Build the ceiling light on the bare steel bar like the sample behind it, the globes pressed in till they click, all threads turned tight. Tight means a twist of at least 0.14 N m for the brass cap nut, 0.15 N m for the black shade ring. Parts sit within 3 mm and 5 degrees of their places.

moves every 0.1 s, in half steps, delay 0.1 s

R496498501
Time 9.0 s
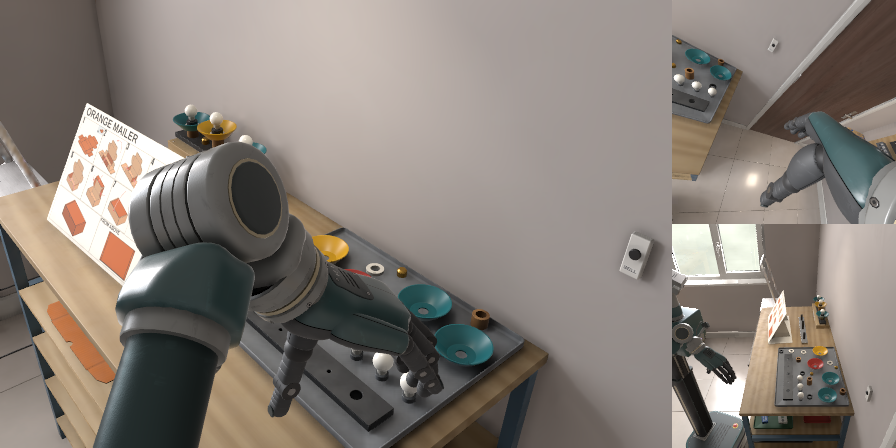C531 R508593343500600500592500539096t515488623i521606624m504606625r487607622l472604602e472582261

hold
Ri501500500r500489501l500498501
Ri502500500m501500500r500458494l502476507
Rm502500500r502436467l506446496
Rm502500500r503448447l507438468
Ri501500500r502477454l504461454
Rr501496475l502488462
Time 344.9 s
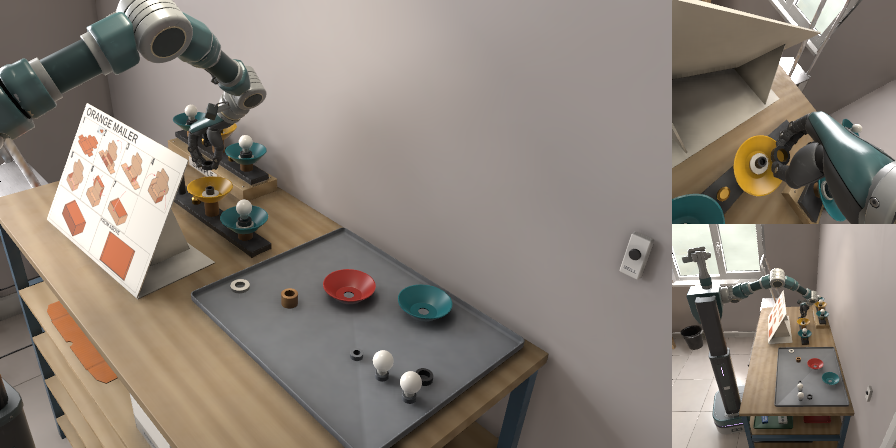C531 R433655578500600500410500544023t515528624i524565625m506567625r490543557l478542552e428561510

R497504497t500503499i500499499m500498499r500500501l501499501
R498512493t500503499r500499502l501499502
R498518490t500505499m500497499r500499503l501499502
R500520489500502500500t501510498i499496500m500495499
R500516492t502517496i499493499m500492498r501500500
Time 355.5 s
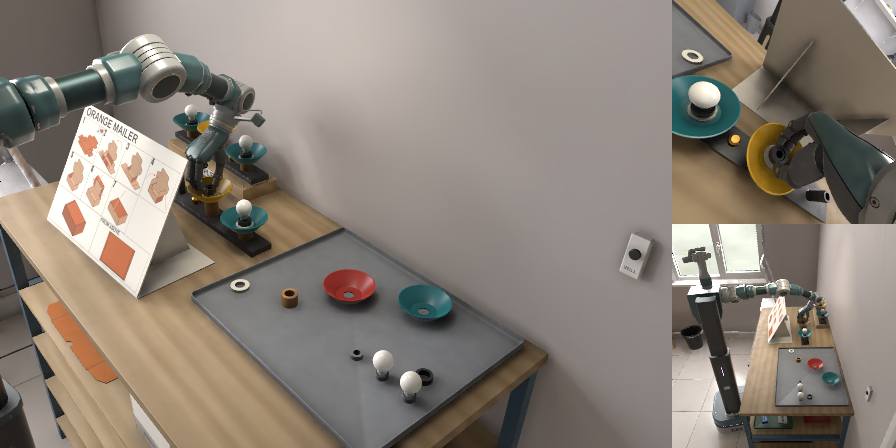C531 R433671578500600500425500433022t513529624i524567625m505564624r490541557l478541552e419586531

R501496496500608500500i498489497r499501499l500501499e535464453
R500496494500610500500
R500498494500610500500
R500498494500610500500r500502500
R497496494500610500500
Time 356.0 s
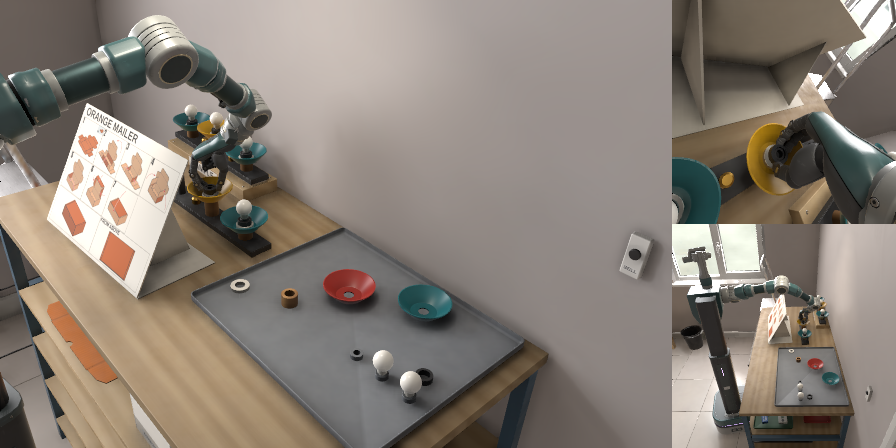C531 R434671578500600500403500524022t514529624i524567625m506564624r490542556l478542551e428575519

R497498494500606500500
R497498494500586500500
R496496496500560500500t504515496i498492498m500494498
R497498497500532500500t501505499i499497499m500498499
Rt500499500i500501500m500501500
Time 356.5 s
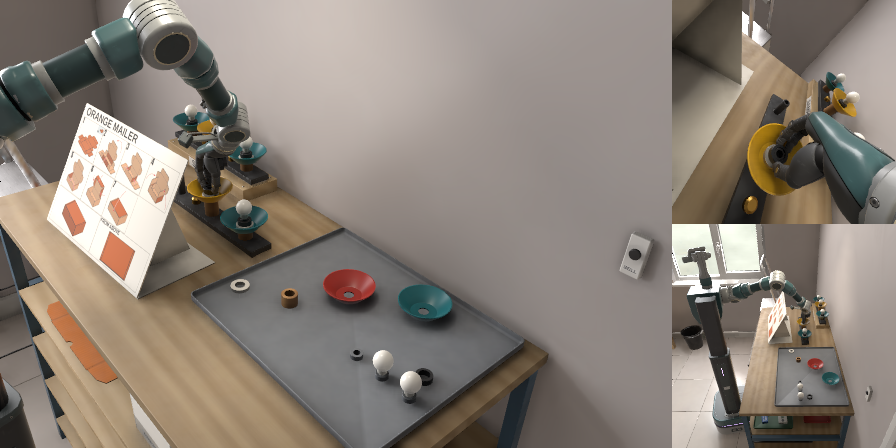C531 R434671577500600500445500584022t514528624i524567625m506564624r490543556l478542551e431563506

Rt500499500
R496498499t500498500i500502500m500502500
Rt500498500i500502500m500502500
Rt501494500i500506500m500507500r500499501l500499501
Rt502494500i500504500m500507500r500499502
Rr500497504l501498505
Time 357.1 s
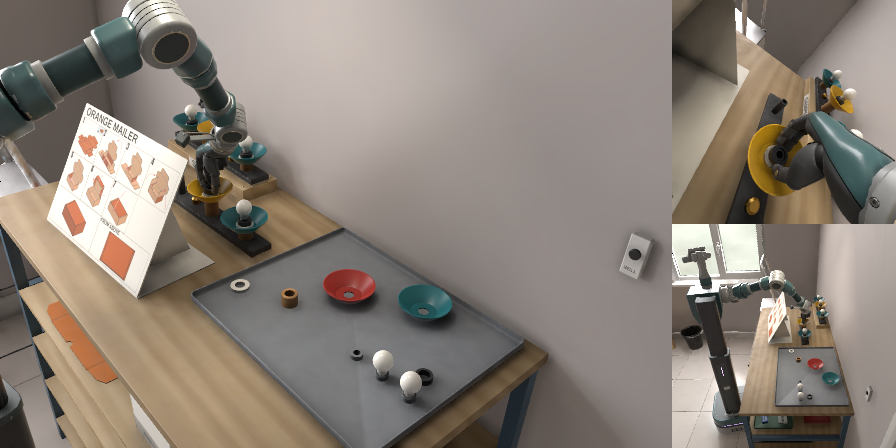C531 R433670577499600500447499585030t513524624i524571625m506568625r490543556l478542551e431562505

Rr500498507l501499503
Rl501499506
Rr500500504l500499504
R497498497501498499500r500500502l500499504
R497498497501482499500r500500502
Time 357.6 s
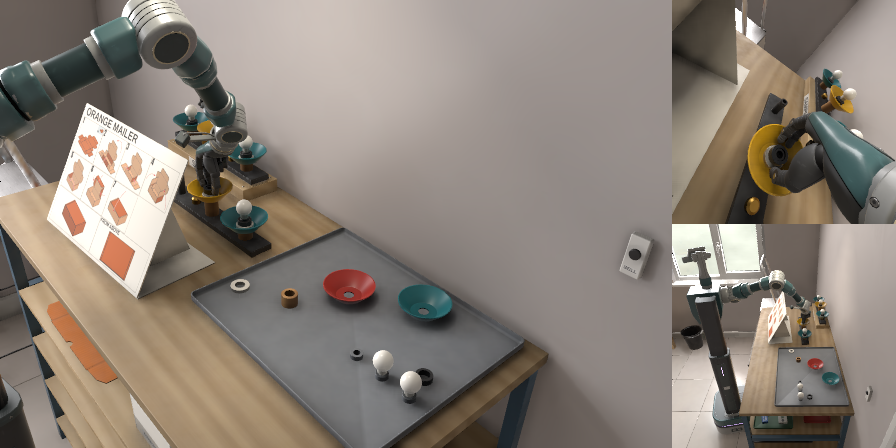C531 R434670577500600500447500585039t515520624i524574625m506573625r490540564l479539558e431562505

R497498500500460500500
R496500501500430500500
R496500501500406500500
R497500500500394500500
R497500497499394499500
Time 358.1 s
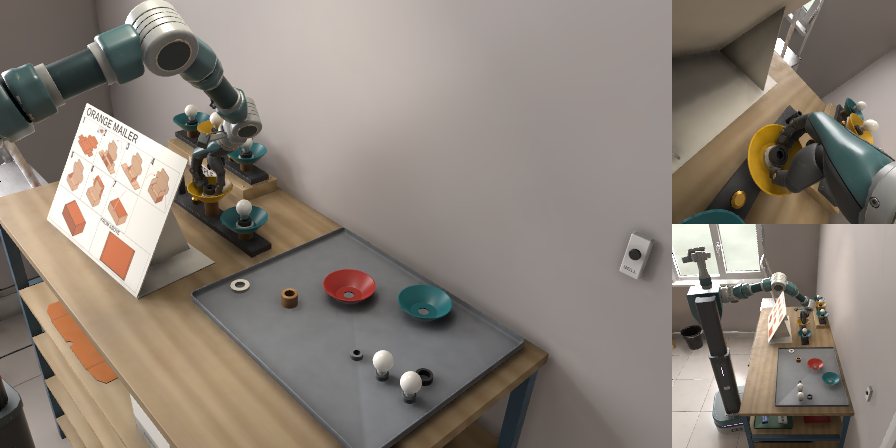C531 R434670577500600501409500542039t515520624i524574625m506573625r490540566l478539559e429571515

R496498496499394499500
R496498496500394500500
R494498497500392500500
R494500497500392500500
R496500496500394500500
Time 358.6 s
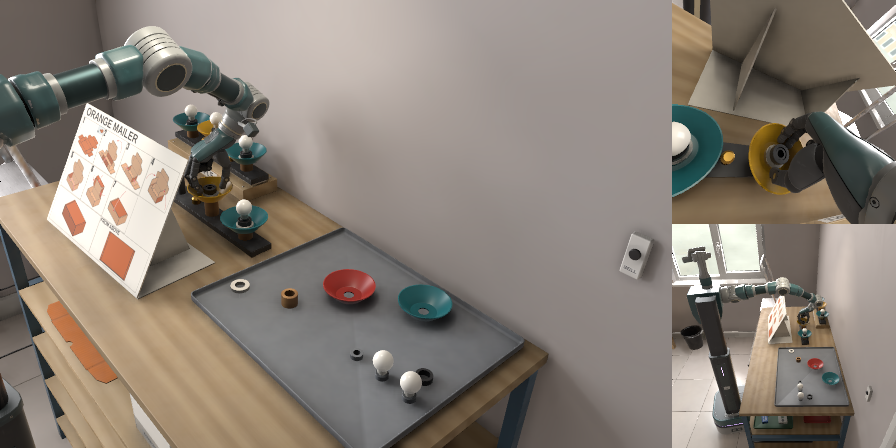C531 R434670577500600501414501448039t515520624i524574625m506573625r490540566l478539559e420585530

R496498493499394499500
R497498494499394499500
R499498496500394500500
R499498496500394500500e507492493
R499498496501394499500
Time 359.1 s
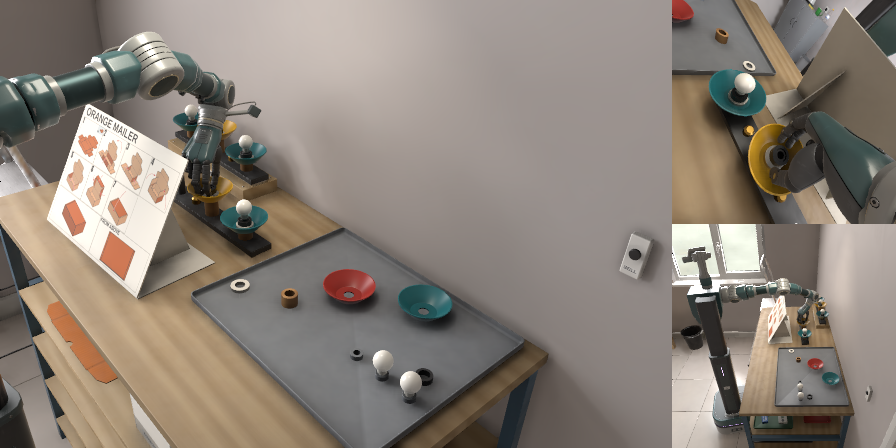C531 R433670577500600500484500401039t515520624i524574625m506573625r490540566l478539559e418585532

R500498497501394499500
R501498496501394499500
R500498497500394500500
R500498497500398500500t500502500i500498500m501498500e516466471
R500500497500418500500t500504500i500499500m501499500
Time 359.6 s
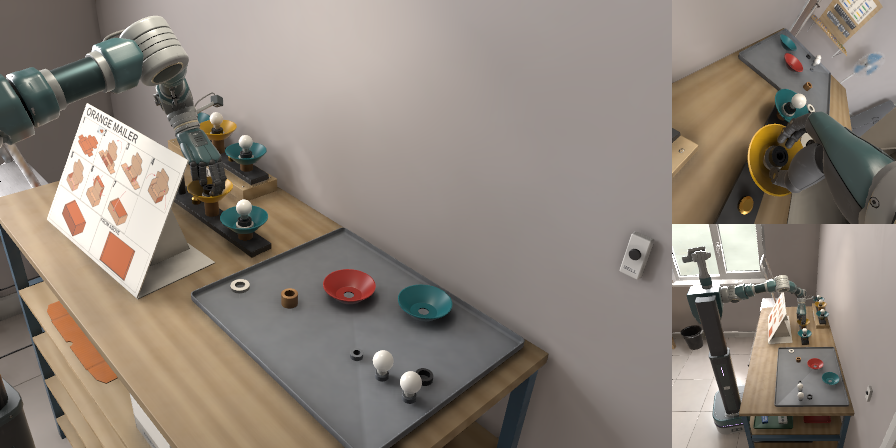C531 R433670577500600500579500439039t515520624i524573625m506573625r490540566l478539559e423574524

R499500499500442500500t501511498i499495499m500496499r500500498l501500498
R499498499500470500500t500502500i500499500m500500501r500500501l501500500
Rt501508498i499495499m500496499r500500499l500500499
R500498497501500499500t500497501i500501501m500501501r500500501l500500501
hold
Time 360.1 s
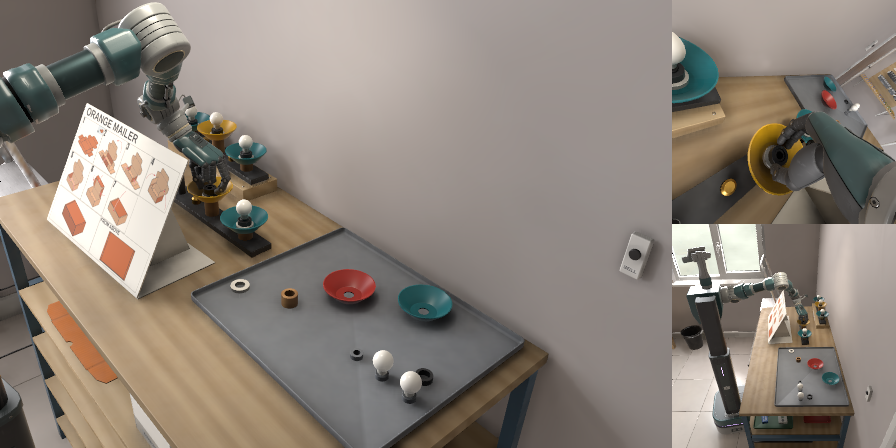C531 R433670577500600500596500471031t515525624i523570625m506571625r490540566l479539559e425570521

Rt499496501
Rt500501500i500498500m500498500
R499500499t500505500i500494500m500495500
R500500500t500506500
Rt500501500m500495500
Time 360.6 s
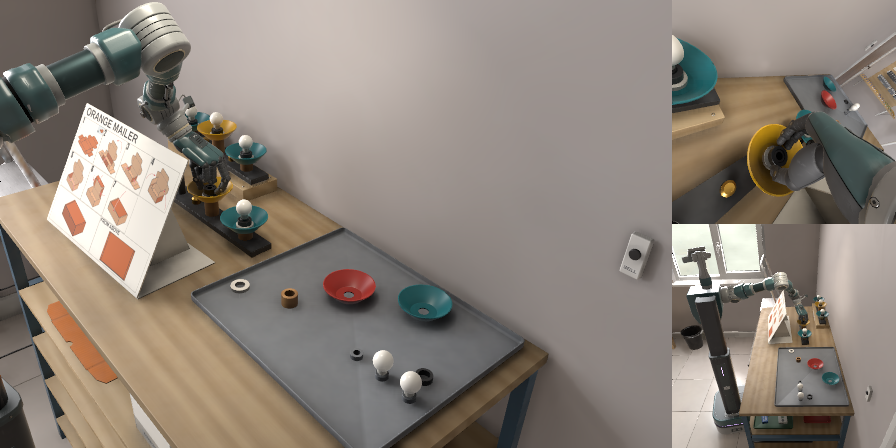C531 R433670577500600500596500471030t515523624i523569626m506569625r490540566l479539559e425570521

R501500499500504500500t501505499i500499499m500499499
R500500497500520500500t502513496i500495498m500497498r500500497l500501498
R499500499500540500500t502521494i499492497m500494497l501500497
R501498499500570500500t503523493i499491497m500493497r500500497
R501498499500596500500t503521494r500500497l501501498
